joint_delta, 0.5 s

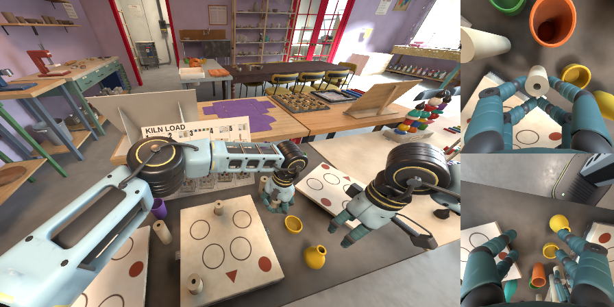R joints 102 81 -93 134 -83 95 113, 348 -281 150, 0 0 -100, -50 87 0, 61, tips 19 -39 131, 19 39 131, -19 38 131, -19 -39 131. L joints 95 -10 -103 65 -80 80 -47, 450 -117 73, 0 1 -100, -51 -86 -1, 26, tips 19 21 131, 19 -21 131, -19 -6 126, -19 6 126. Torso joints 620. Base. Camera 139 5 551, 77 7 -63, 9 -100 0

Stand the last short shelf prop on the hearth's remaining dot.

R500500500500500500500501t500500500i500500500m500500500r500500500 L578613540849512500730485t500485495i500523491m500506497r500495497 B500500500
